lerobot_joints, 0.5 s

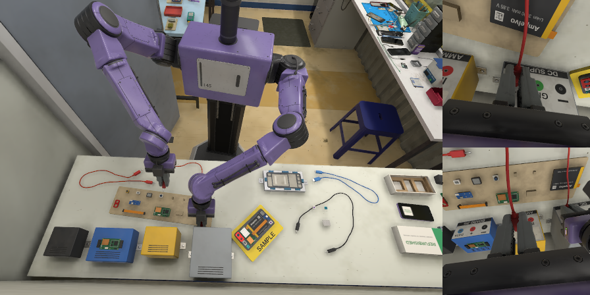R joints 140 20 31 111 -54 -43 64, 525 -133 181, 31 5 -95, -17 99 0, 11. L joints 96 7 57 72 63 66 -115, 618 26 56, 39 6 -92, -17 99 0, 11. Torso joints 787. Base. Camera 786 97 931, -51 -6 -86, -19 98 4
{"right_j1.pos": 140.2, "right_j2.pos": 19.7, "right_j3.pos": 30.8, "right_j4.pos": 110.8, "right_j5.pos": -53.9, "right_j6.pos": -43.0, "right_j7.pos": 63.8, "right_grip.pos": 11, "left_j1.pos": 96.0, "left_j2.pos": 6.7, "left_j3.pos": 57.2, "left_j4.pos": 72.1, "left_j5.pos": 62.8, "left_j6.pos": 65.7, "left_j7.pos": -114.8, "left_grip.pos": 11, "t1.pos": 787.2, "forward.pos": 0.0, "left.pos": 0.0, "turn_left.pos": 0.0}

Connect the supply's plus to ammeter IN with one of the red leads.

{"right_j1.pos": 139.3, "right_j2.pos": 19.7, "right_j3.pos": 31.0, "right_j4.pos": 109.7, "right_j5.pos": -53.5, "right_j6.pos": -43.4, "right_j7.pos": 63.1, "right_grip.pos": 0, "left_j1.pos": 94.1, "left_j2.pos": 5.0, "left_j3.pos": 57.2, "left_j4.pos": 66.2, "left_j5.pos": 63.3, "left_j6.pos": 64.4, "left_j7.pos": -117.5, "left_grip.pos": 0, "t1.pos": 787.1, "forward.pos": 0.0, "left.pos": 0.0, "turn_left.pos": 0.0}
